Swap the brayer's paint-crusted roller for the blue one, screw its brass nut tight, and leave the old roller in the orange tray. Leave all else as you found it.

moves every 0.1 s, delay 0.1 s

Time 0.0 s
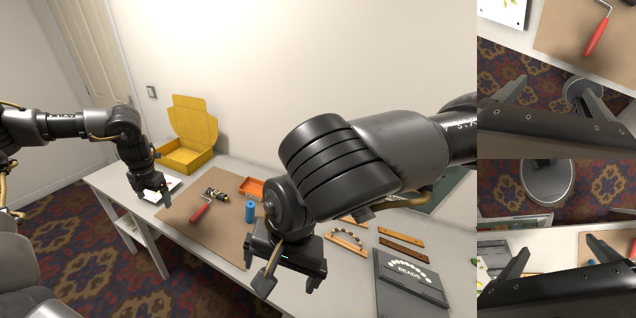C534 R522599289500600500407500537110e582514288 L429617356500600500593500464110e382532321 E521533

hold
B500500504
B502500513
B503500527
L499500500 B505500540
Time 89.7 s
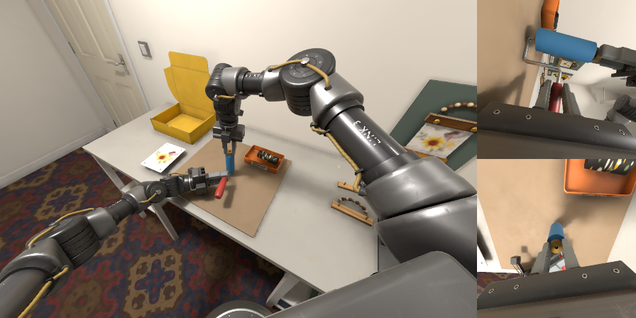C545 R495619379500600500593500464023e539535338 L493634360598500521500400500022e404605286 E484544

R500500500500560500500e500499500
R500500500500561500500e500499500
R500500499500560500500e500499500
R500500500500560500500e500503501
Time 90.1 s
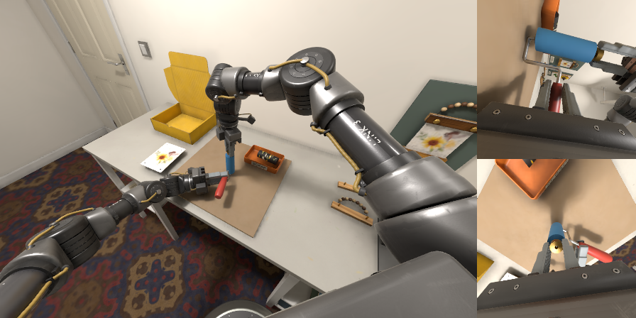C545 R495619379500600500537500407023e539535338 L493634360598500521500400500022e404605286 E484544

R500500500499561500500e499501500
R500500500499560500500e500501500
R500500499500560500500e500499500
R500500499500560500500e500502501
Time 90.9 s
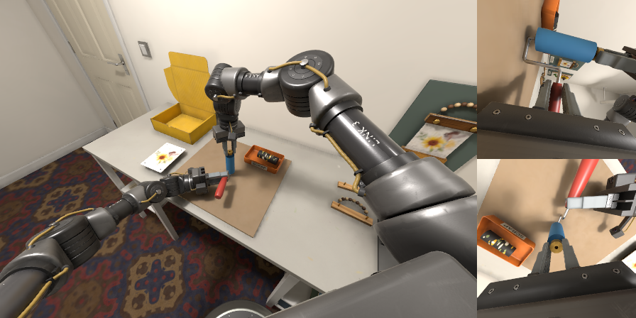C545 R495620379500600500405500470023e539536338 L493634360598500521500400500022e404605286 E484544

hold
hold
hold
hold
R500500499500477500500e500491498
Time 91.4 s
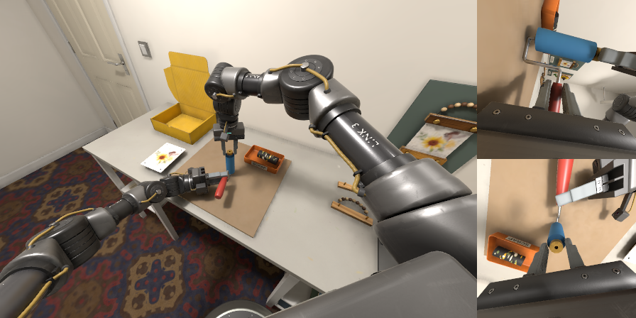C545 R495620379500600500401500489033e539538339 L493634360598500521500400500022e404605286 E484544

R500500499500454500500
R500499500500441500500
R500499500500440501500
R500500500500439501500
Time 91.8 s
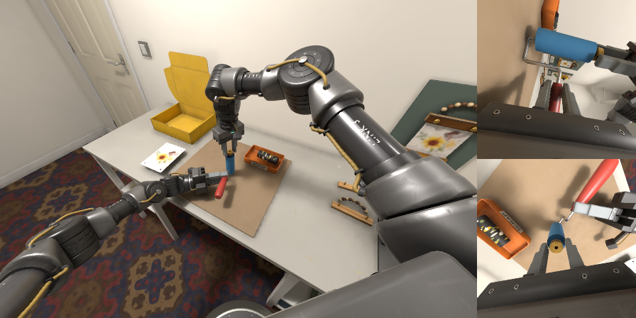C545 R495619379500600500425500434033e539534338 L493634360598500521500400500022e404605286 E484544

R501500499500441500500
R500499499501440500500e499496499
R500499499500441500500e501501500
R500500501500440501500e501502501
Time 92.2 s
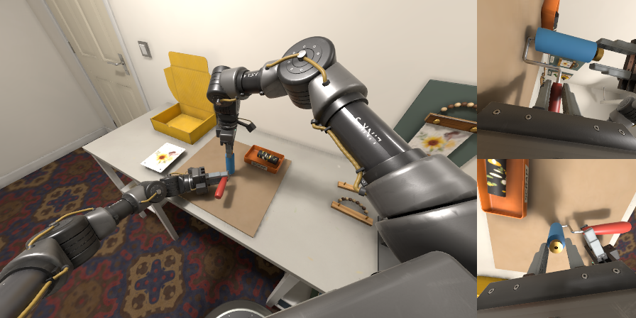C545 R495619379500600500499500400033e538530337 L493634360598500521500400500022e404605286 E484544

R500500500500440500500e499498499
R500500500501440500500e500499500
R500500499501440500500e500500500
R500500500500440500500e501501500
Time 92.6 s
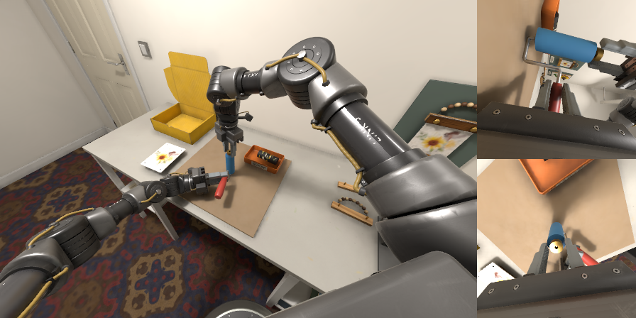C545 R495620379500600500574500432033e538531337 L493634360598500521500400500022e404605286 E484544

R501499500500440500500e500500500
R500499500500440500500e501500500
R500500500500440500500e501500500
R500500500500440500500e500498499
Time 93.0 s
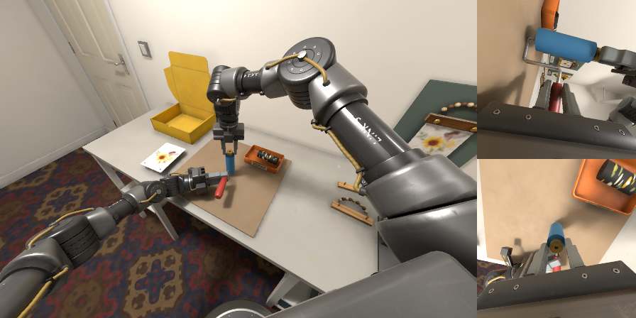C545 R495619379500600500600500508033e538531337 L493634360598500521500400500022e404605286 E484544

R500500500500440501500e500499500
R500499499500440501500e501501501
R500499500500440501500e501501501
R500500500500440500500e499499499
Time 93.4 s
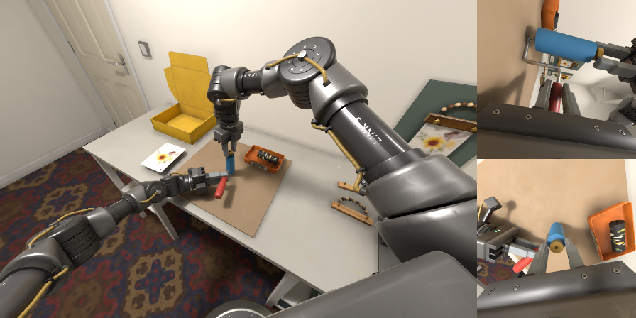C545 R495619379499600499561501579033e538531337 L493634360598500521500400500022e404605286 E484544

R500500500500440500500e499500499
R500500499501439500500e500500500
R500500500501440501500e501500501
R500500500500445500500
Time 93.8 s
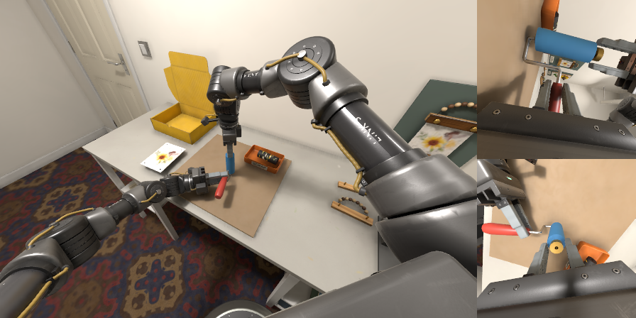C545 R495619379500600500482500598033e538530337 L493634360598500521500400500022e404605286 E484544

R500499500500451500500
R500499499500470500500
R500500499500488500500
R500500500500498500500
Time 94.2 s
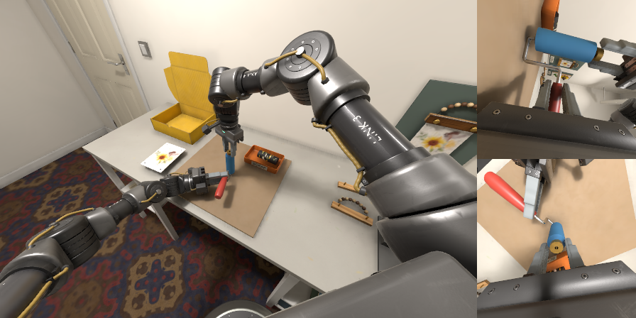C545 R495620379500600500432500573033e538528336 L493634360598500521500400500022e404605286 E484544

R501500500500500500476
hold
R500499500
hold
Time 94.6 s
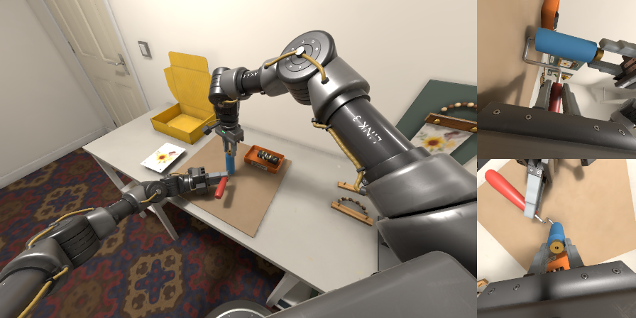C545 R495620379500600500432500573026e537528336 L493634360598500521500400500022e404605286 E484544

hold
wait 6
R500498499
hold
hold
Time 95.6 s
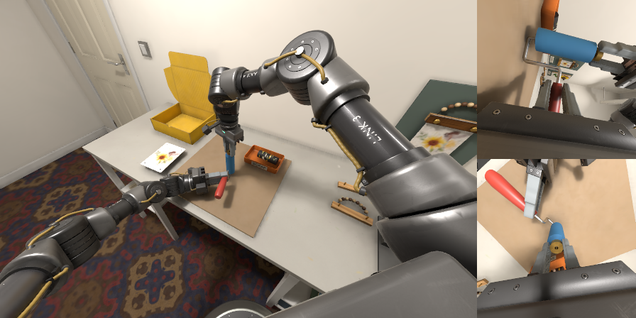C545 R495620379500600500432500573024e537528336 L493634360598500521500400500022e404605286 E484544

hold
R500499500500523500500
R500499500500547500500
R500499500500559500500
R500499500500560500500
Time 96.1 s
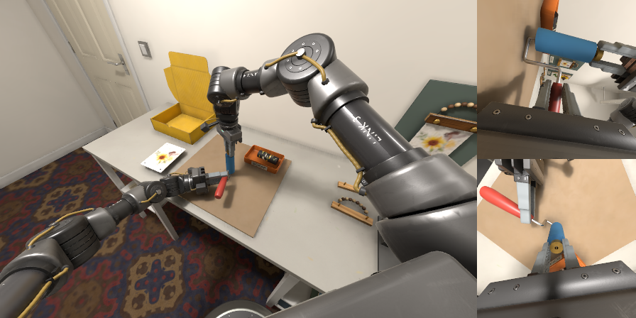C545 R495619379500600500456500590024e538530336 L493634360598500521500400500022e404605286 E484544

R500499499500559500500
R500499499500559500500
R500499499500560500500e501504501
R500499500500561500500e500497499
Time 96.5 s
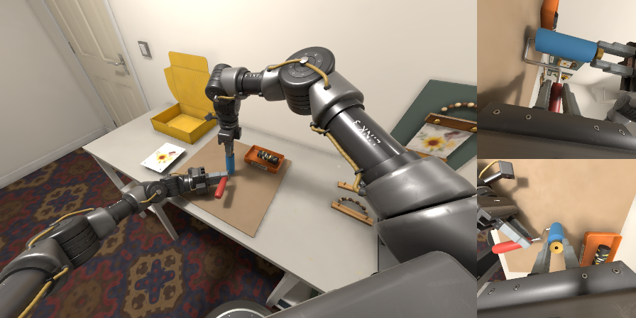C545 R495620379500600500537500593024e539535338 L493634360598500521500400500022e404606286 E484544

R500499500500560500500
R500498499500559500500e500499500
R500499499500560500500e500499500
R500499500500561500500e499499500
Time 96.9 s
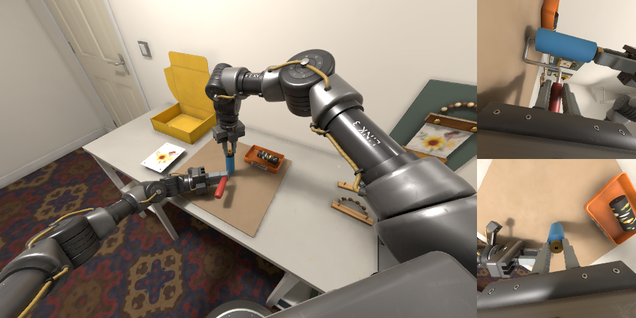C545 R495620379500600500594500535024e539535338 L493634360598500521500400500022e404605286 E484544

R500499499499560500500e499501500
R500499499499560500500e499501500
R500499499500560500500e500499500
R500499500500560500500e499500500
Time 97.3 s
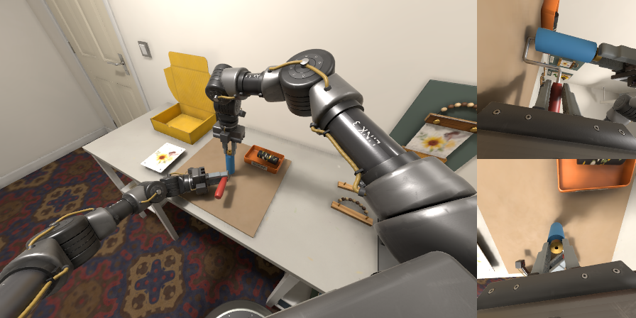C545 R495620379500600500589500454024e539535338 L493634360598500521500400500022e404605286 E484544

R500499500500560500500e500500500
R500499500499560500500e499499499
R500499499499560500500e499500500
R500499499500560500500e500499500
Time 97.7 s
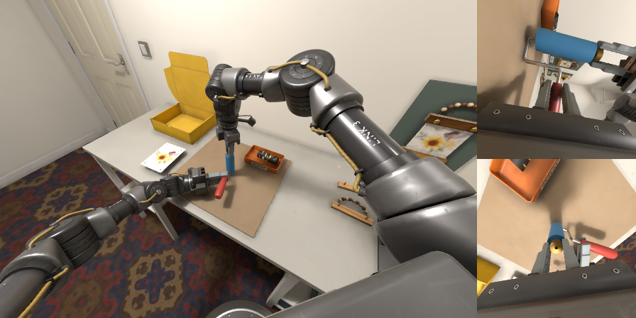C545 R495620379500600500525500403024e539535338 L493634360598500521500400500022e404605286 E484544

R500499499500560500500e500499500
R501499499499560500500e500500500
R500499500499560500500e500501500
R500499500499560500500e500501500
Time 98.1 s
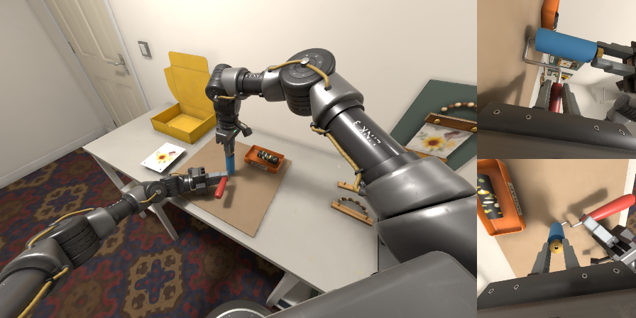C545 R495620379500600500446500416024e539535338 L493634360598500521500400500022e404605286 E484544

R500499499500556500500e500500500
R500499499500549500510
R500499499500531500509
R500499500499513500500
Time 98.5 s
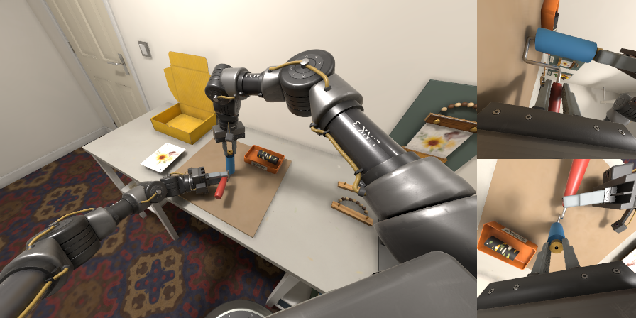C545 R495620379500600500402500478024e539536338 L493634360598500521500400500022e404605286 E484544

hold
hold
hold
R500500499
hold
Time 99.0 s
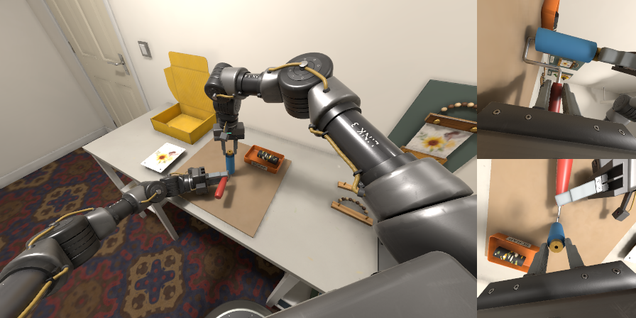C545 R495620379500600499401500489033e539537338 L493634360598500521500400500022e404605286 E484544

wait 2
R500500500500487501500
R500500500500471501500
R501499500501456500500
R500499499501447500500e498485496
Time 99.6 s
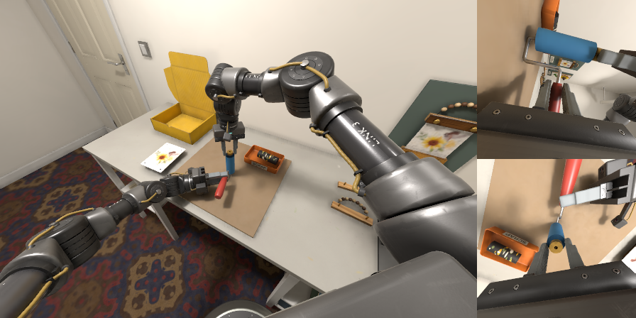C545 R495620379499600499404499472033e539536338 L493634360598500521500400500022e404605286 E484544

R500499499500442500500
R500500499500441500500
R500500500500441500500e499494498
R500500500500441500500e501500500
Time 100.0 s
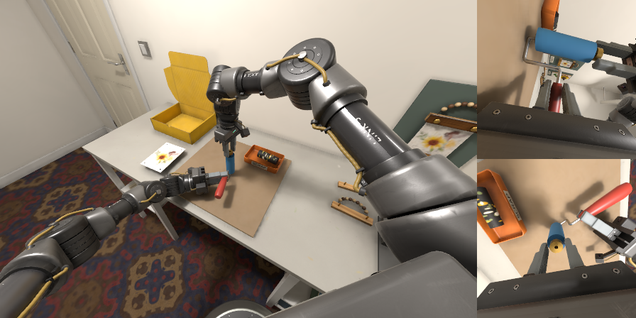C545 R495619379500600500451500413033e538530337 L493634360598500521500400500022e404605286 E484544

R500499500500441501500e501502501
R500499500500440501500e501502501
R501499500501441500500
R500500500501441500500e500500500
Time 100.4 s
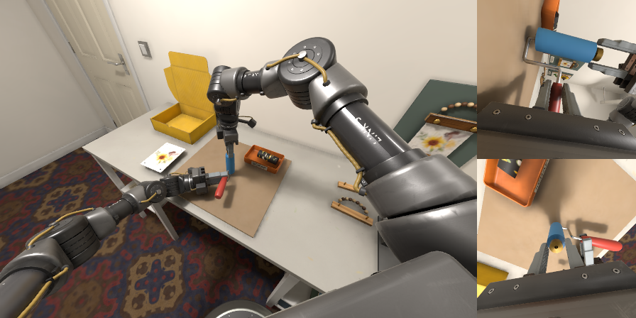C545 R495619379499600499531499405033e538531337 L493634360598500521500400500022e404605286 E484544

R500500499500441500500e500502500
R500500500500441500500e500501500
R501500500500440500500e500500500
R500500500500441500500
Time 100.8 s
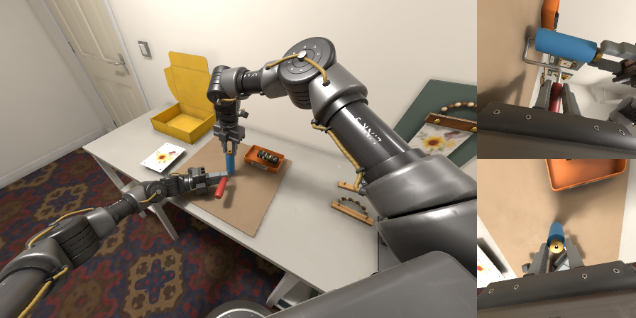C545 R495619379500600499591500459033e538530337 L493634360598500521500400500022e404605286 E484544

R500500500500441500500e501501500
R500499500501441501500e502500501
R500500500500440501500e502501501
R500499500500440500500e500498499
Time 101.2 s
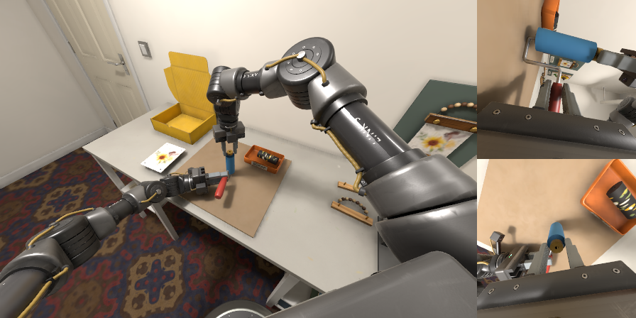C545 R495620379500600500592500538033e538531337 L493634360598500521500400500022e404605286 E484544

R500499499500440500500e500501500
R500499499500441500500e501501500
R500500500500441501500e500499500
R500500500500440500500e500501500
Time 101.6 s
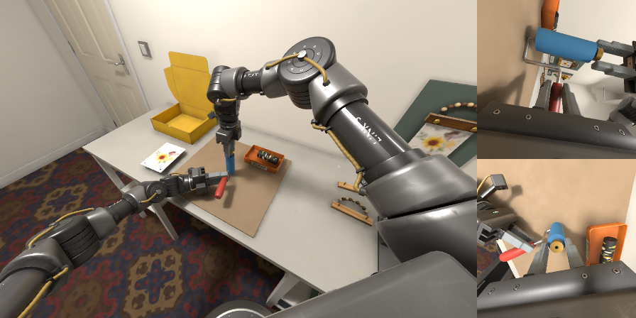C545 R495619379500600500534500594033e538530337 L493634360598500521500400500022e404605286 E484544

R500500500500440500500
R500500500500443500500e499496498
R500499500500454501500
R500500499500469501500
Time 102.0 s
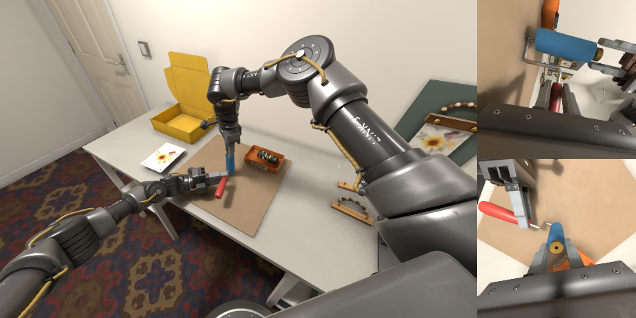C545 R495620379500600500454500589033e538529336 L493634360598500521500400500022e404605286 E484544

R501500499500484500500
hold
hold
R500500500500501500476
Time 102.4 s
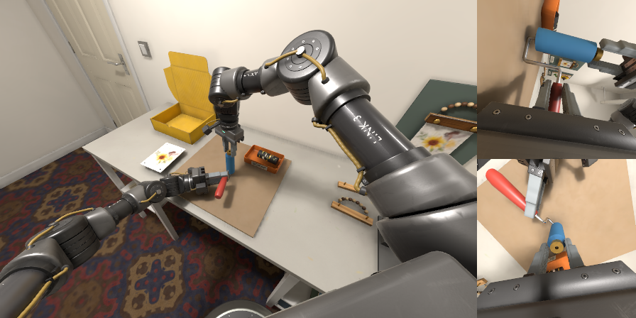C545 R495619379500600499431500572033e537528336 L493634360598500521500400500022e403605286 E484544

hold
hold
hold
hold
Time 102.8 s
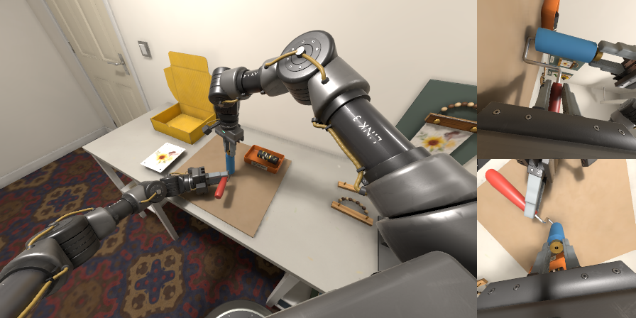C545 R495620379500600499431500572024e538528336 L493634360598500521500400500022e404605286 E484544

hold
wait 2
R500499500500523500500
R500499500500546500500
R500500500500559500500
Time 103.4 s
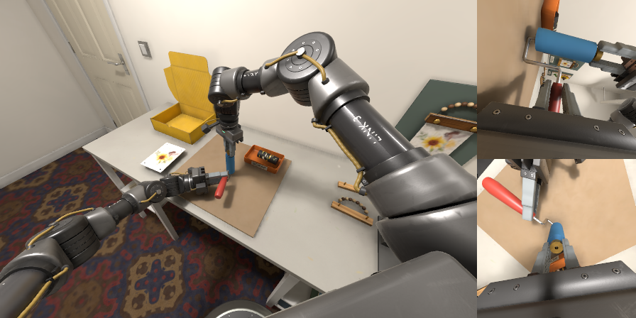C545 R495619379500600500446500584024e538529336 L493634360598500521500400500022e404605286 E484544

R500500499500560500500
R500499499500559500500
R500499499500559500500
R500500500500560500500e499507502
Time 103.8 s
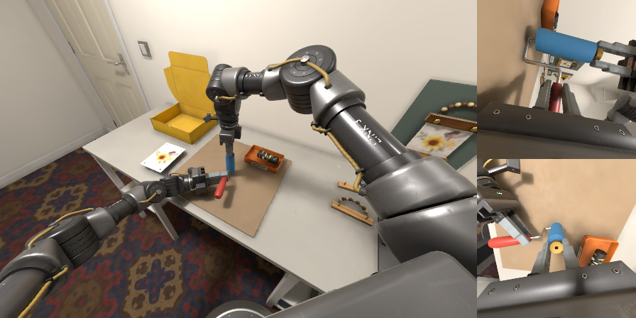C545 R495619379500600500526500597024e539534338 L493634360598500521500400500022e403605286 E484544

R500500500499560500500e498501500
R500500500499559500500e498498499
R500500499500559499500e499499499
R500500499500560499500e500501500
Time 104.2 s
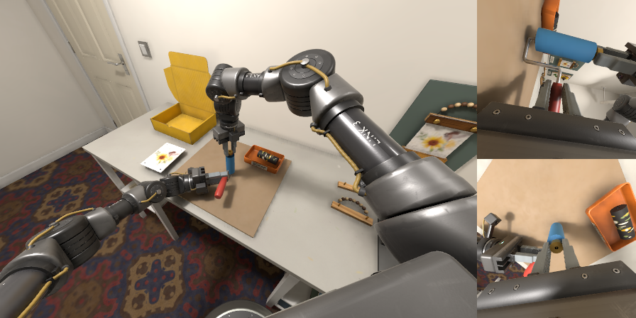C545 R495620379499600500589501546024e539535338 L493634360598500521500400500022e404605286 E484544

R500500499500560500500e499502501
R500500500500561500500e499500500
R500500499499560500500e499497499
R500500499499560500500e499497499
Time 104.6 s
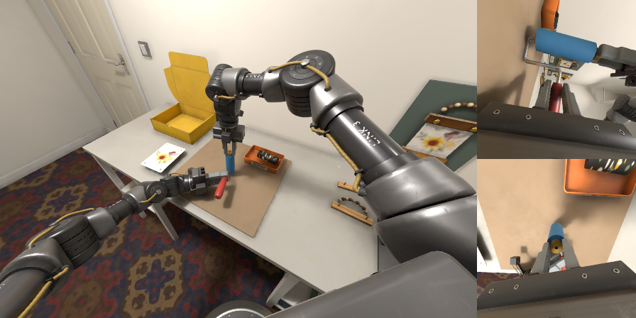C545 R495620379500600500594500465024e539536338 L493634360598500521500400500022e404605286 E484544

R500500499500560500500e499499500
R500500500500560500500e499503501
R500500500499561500500e499501500
R500500500499561500500e500501500
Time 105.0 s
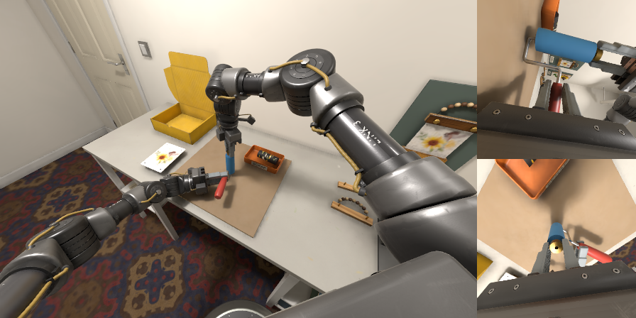C545 R495620379500600500537500407024e539535338 L493634360598500521500400500022e404606286 E484544

R500500499500560500500e499500500
R500500499500560500500e498500500
R500500500499560500500e500501500
R500500500499561500500e499501500
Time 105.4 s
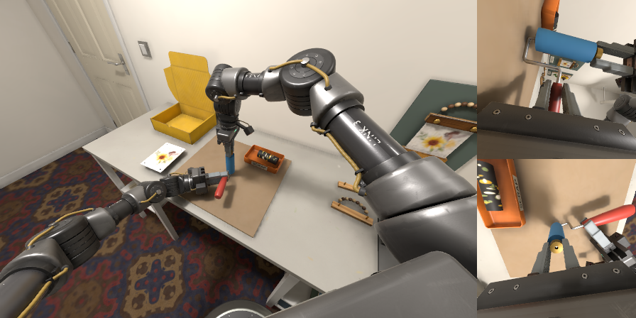C545 R495620379500600500456500410024e539535338 L493634360598500521500400500022e403605286 E484544

R500500500500560500500e499503501
R500500499500556500500e499500500
R500500499500550500510
R500500499500531500500
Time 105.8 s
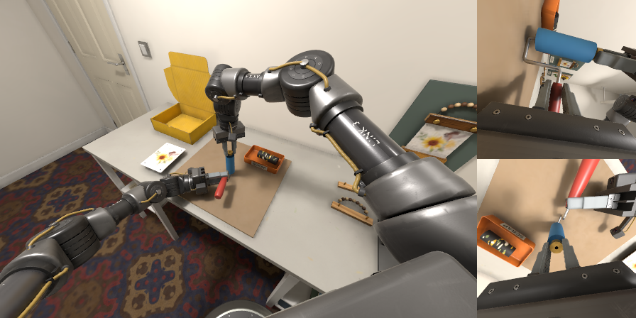C545 R495620379500600500405500470024e539535338 L493634360598500521500400500022e404605286 E484544

R500500500500513500500
hold
hold
hold
R500500499500486500500
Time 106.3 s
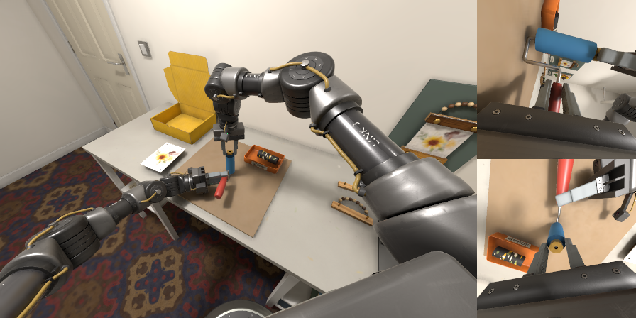C545 R495620379500600500401500489034e539536338 L493634360598500521500400500022e403605286 E484544

R500500500500470500500
R500499500500455500500e498488497
R500499500500446501500
R500499499500442501500
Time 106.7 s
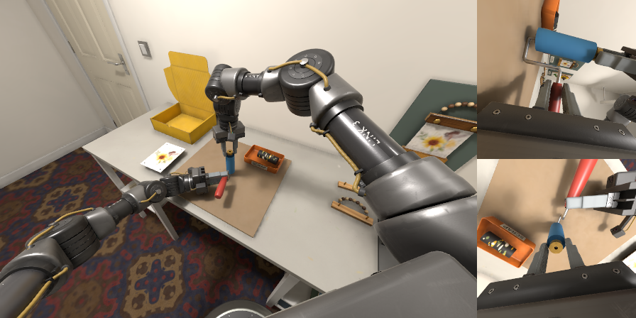C545 R495620379500600500411500455034e539534338 L493634360598500521500400500022e403605286 E484544

R500500499500440500500
R500499500500440500500e497496498
R500499500500440500500e499501500
R500500500500440500500
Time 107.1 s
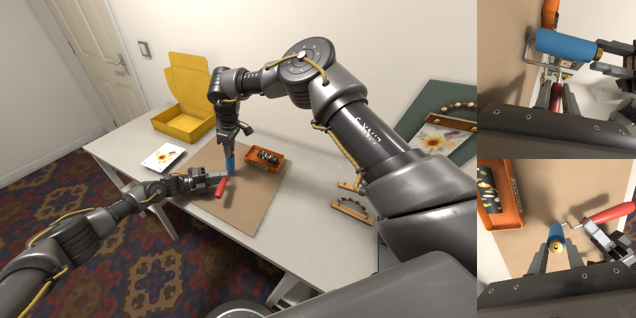C545 R495620379500600500472499404034e538531337 L493634360598500521500400500022e404605286 E484544

R501500500501440500500e500499500
R500500499501440501500e501500501
R500499500500440501500e502501501
R500499500500440500500e499500500
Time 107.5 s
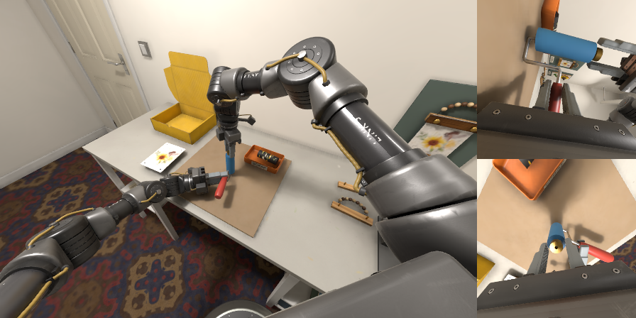C545 R495620379500600500552500415034e539531337 L493634360598500521500400500022e404605286 E484544

R500500500500441500500e499502500
R500500499500441500500e500501500
R500500500500440500500e500499499
R500499500501440500500e500499500
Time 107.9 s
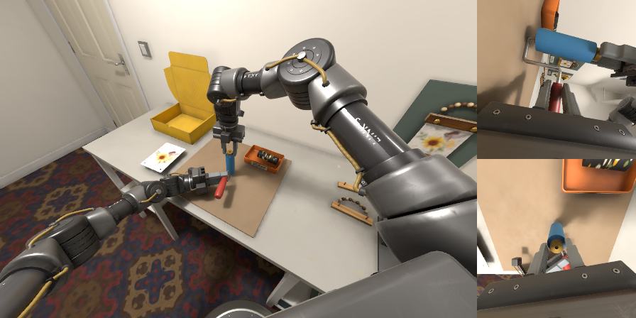C545 R495620379500600499598500481034e538531337 L493634360598500521500400500022e404605286 E484544

R500500500501440501500e501501501
R500500500500441501500e502501501
R501500499500440500500e500499500
R500499499500440500500e499500500
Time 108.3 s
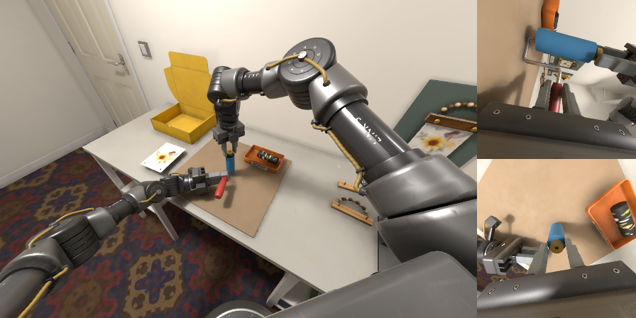C545 R495620379499600500580501560034e538531337 L493634360598500521500400500022e404605286 E484544

R500500499500440500500e499501500
R500500500500440500500e500499499
R500500500500440500500e500499499
R500499500500440501500e500499500
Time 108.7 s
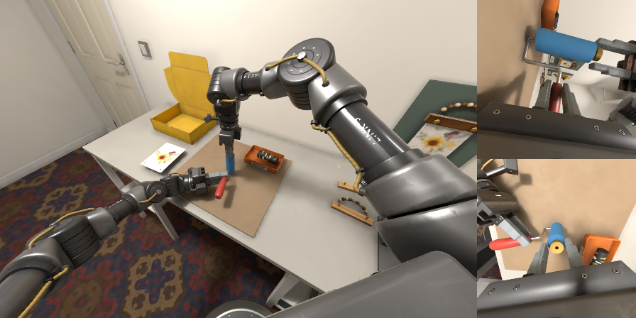C545 R495620379500600500509500600034e538531337 L493634360598500521500400500022e404605286 E484544

R500499500500442501500e501499500
R500499500500454500500
R500500500500468500500
R500500500500484500500
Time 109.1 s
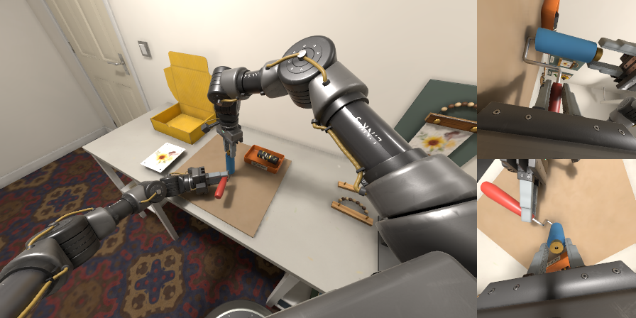C545 R495620379500600499437500578034e538530336 L493634360598500521500400500022e403605286 E484544

hold
hold
R500500499500500500475
hold
